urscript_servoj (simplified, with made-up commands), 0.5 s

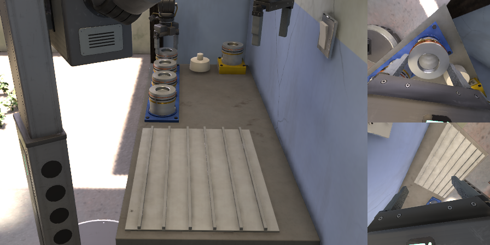R joints 149 52 -136 120 -78 30 -138, 419 -401 409, 0 0 -100, -97 -26 0, 110. L joints 87 46 -112 74 -67 4 41, 562 445 106, 0 0 -100, 98 20 0, 98. Torso joints 829. Base. Camera -282 -1169 700, 44 76 -47, 87 -50 2
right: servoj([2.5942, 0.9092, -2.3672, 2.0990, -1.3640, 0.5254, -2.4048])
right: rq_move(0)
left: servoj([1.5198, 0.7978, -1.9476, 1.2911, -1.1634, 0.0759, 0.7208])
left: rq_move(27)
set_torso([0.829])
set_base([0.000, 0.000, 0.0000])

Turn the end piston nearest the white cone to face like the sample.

right: servoj([2.5980, 0.9147, -2.3683, 2.1035, -1.3659, 0.5245, -2.4052])
left: servoj([1.5463, 0.8064, -1.9595, 1.3184, -1.1716, 0.0801, 0.7281])
left: rq_move(63)
set_base([0.000, 0.000, 0.0002])
